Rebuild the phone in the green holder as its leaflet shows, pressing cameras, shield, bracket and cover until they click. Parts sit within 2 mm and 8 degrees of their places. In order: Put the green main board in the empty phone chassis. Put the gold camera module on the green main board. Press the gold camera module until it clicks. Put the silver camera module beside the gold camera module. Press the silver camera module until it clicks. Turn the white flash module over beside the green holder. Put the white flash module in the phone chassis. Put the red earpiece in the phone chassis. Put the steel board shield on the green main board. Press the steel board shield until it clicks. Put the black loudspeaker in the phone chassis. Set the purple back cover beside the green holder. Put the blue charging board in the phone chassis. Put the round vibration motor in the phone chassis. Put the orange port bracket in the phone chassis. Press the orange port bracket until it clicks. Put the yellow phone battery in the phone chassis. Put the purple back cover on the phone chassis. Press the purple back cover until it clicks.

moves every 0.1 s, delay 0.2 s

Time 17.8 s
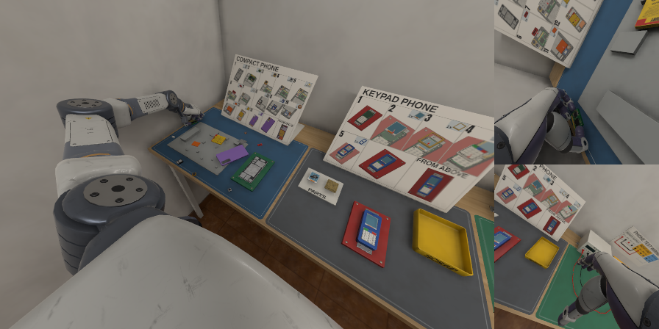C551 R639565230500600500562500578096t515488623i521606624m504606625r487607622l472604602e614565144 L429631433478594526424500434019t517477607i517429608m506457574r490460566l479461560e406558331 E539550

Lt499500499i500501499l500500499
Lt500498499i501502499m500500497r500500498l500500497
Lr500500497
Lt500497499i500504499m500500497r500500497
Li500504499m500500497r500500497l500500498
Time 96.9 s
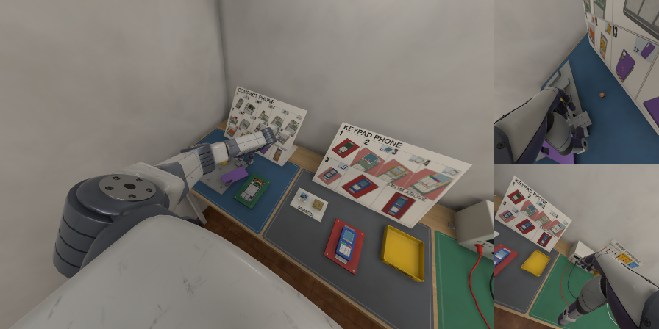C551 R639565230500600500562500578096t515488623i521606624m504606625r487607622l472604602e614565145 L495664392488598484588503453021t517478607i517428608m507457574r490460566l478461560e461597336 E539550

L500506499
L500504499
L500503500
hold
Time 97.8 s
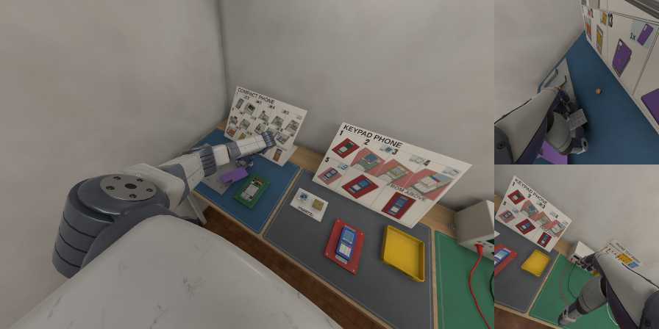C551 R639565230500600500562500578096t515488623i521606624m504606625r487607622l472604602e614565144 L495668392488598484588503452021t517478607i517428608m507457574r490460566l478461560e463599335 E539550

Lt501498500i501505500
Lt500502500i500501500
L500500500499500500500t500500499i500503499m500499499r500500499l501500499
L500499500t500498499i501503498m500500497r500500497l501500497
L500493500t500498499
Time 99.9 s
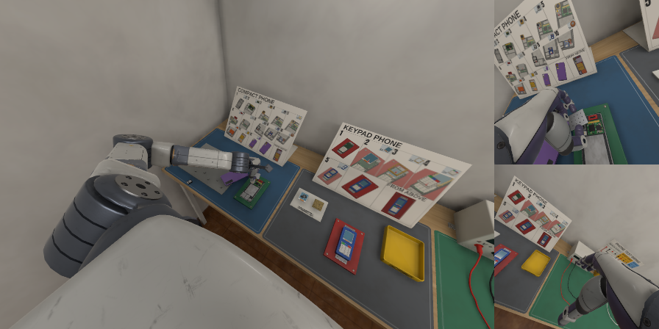C551 R639565230500600500562500578096t515488623i521606624m504606625r487607622l472604602e614565145 L512656361513599493464498407015t517475607i518434608m507456565r490458558l478459552e418584331 E539550

L504518495499510497500
L502517498
L500512500
L500507501
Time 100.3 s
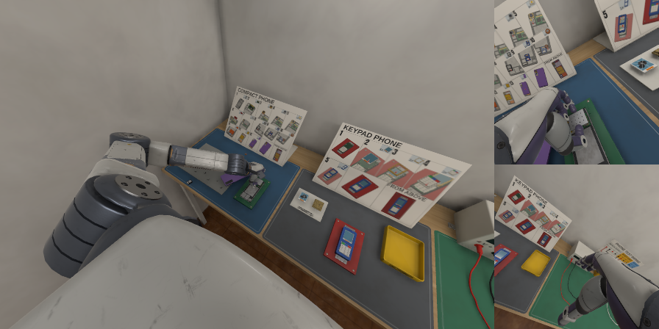C551 R639565230500600500562500578096t515488623i521606624m504606625r487607622l472604602e614565144 L515661356515598487443498418015t517475607i518434608m507456565r490458558l478459552e416582331 E539550

hold
hold
hold
L500500500499500500500
L500502499498500500500
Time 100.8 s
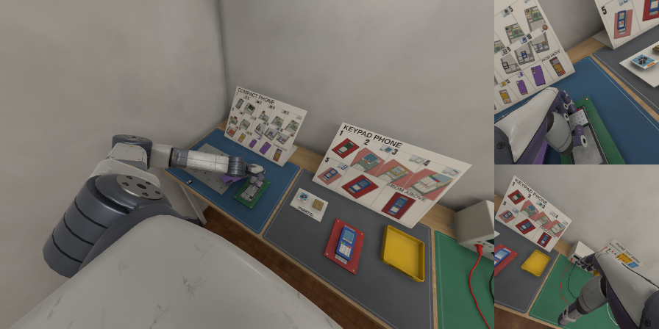C551 R639565230500600500562500578096t515488623i521606624m504606625r487607622l472604602e614565144 L515664357516598487443498418015t517475607i518434608m507456565r490458558l478459552e417584330 E539550

L500503500498501499500
L500503500498501499500
L500502501
L500502500
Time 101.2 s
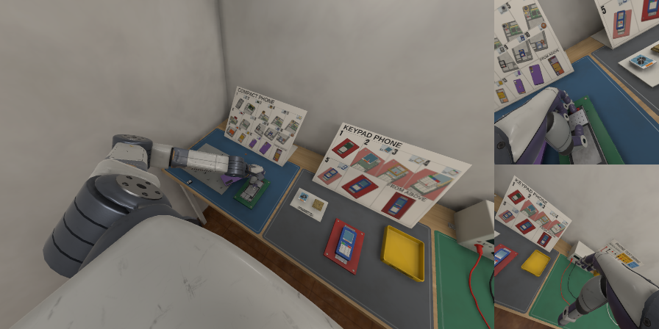C551 R639565230500600500562500578096t515488623i521606624m504606625r487607622l472604602e614565144 L515664356516597485443497418015t517475607i518434608m507456565r490458558l478459552e417584330 E539550

L501502500
L500502500
hold
hold
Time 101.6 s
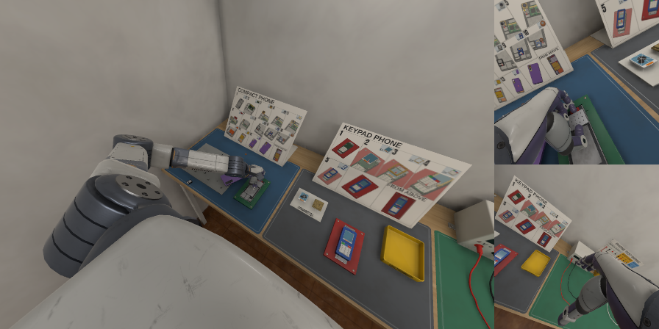C551 R639565230500600500562500578096t515488623i521606624m504606625r487607622l472604602e614565144 L515665357516597484443496418015t517475607i518434608m507456565r490458558l478459552e417584330 E539550

L500500500
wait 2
Lt500498499i500502500
Lt500499500i500501500
Lt500502500i500498500
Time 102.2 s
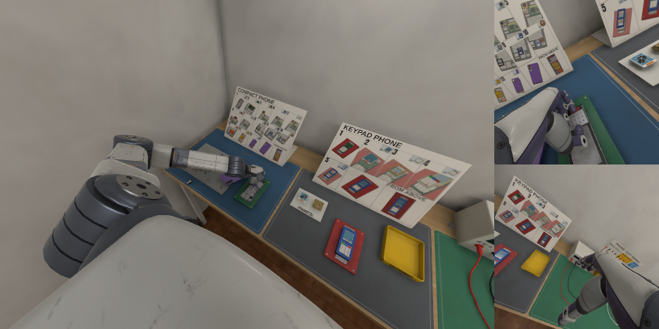C551 R639565230500600500562500578096t515488623i521606624m504606625r487607622l472604602e614565144 L515666356516597484443496418015t517475607i518434608m507456565r490458558l478459552e417584330 E539550

Lt500505501i500496500
Lt499505500i499495500
Lt499502499i499496499m500501504r500500502l500501503
Lt500500499m500501505l500501504
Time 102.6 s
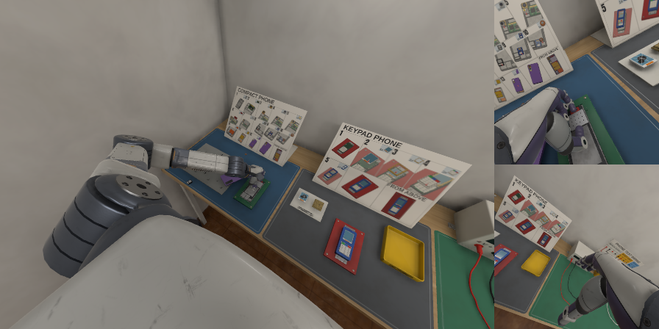C551 R639565230500600500562500578096t515488623i521606624m504606625r487607622l472604602e614565144 L515666356516597484443496418019t517478608i517431608m507456565r490458558l478459552e417584330 E539550

Li500498500
Li500499500m500500504r500500502l501501503
L500498500m500500504l501501503
L500497500r500500502
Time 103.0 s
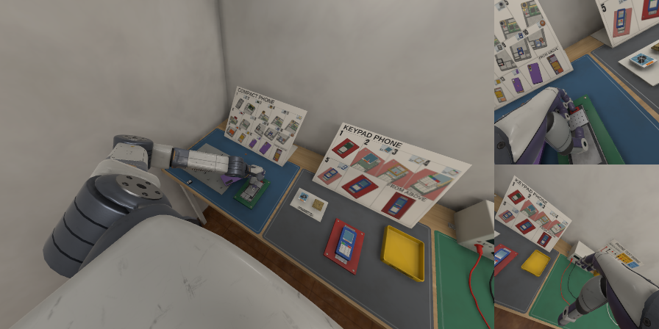C551 R639565230500600500562500578096t515488623i521606624m504606625r487607622l472604602e614565144 L515666356516597484443496418021t517479607i517428608m507457570r490458560l478460555e417584330 E539550

L499497501m500500502r500500502
L498498500r500500502l500500502
L499499500r500500502
Lm500500501r500500502
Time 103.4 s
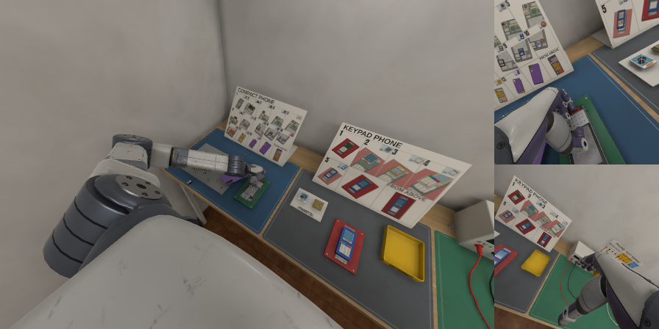C551 R639565230500600500562500578096t515488623i521606624m504606625r487607622l472604602e614565145 L514665357516597484443496418021t517479607i517428607m507457573r490458563l479461558e417584330 E539550

hold
Lr500501501
Lt500488499i501512500r500501502
Lt500497499i500502499r500501501
Lt500495498i500504498m500500498r500500499l501500498
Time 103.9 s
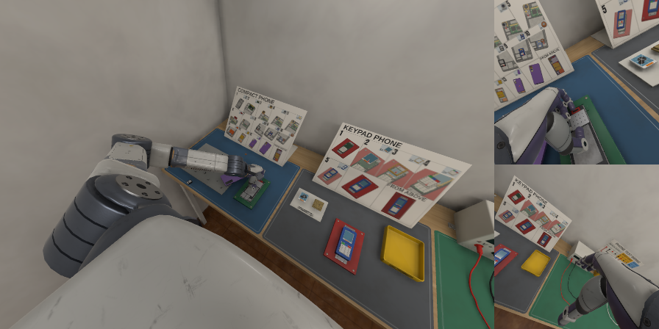C551 R639565230500600500562500578096t515488623i521606624m504606625r487607622l472604602e614565144 L514664357516597484443496418021t517478607i517428607m507457574r490459565l478461560e417584330 E539550

Lt501495500i501505500m499500500r500501500l501500500
Li501504501
Lt500499501i500504501r500500501l500500501
Lt500499500i500503500
